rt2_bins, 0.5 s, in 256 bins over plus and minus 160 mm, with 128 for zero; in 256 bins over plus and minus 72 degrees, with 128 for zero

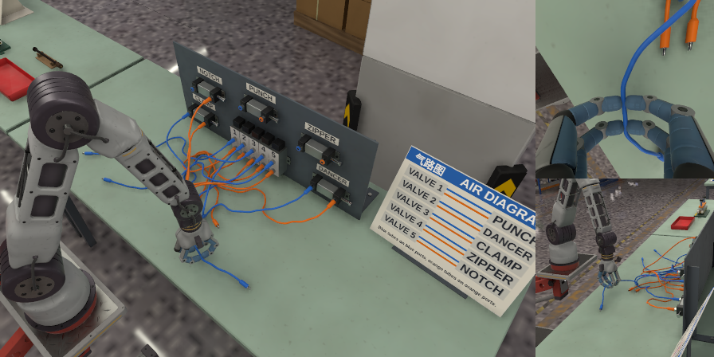R 625 -147 41, 0 0 -100, 94 -34 0, 1, tips 18 -9 129, 18 8 130, -18 9 130, -18 -8 130. Base. Camera 278 -740 1089, 50 45 -74, 65 -76 -2

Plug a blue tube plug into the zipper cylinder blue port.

0 128 127 98 128 128 128 255 128 128 128 128 128 128 128 128 128 128 128 128 128 128 128
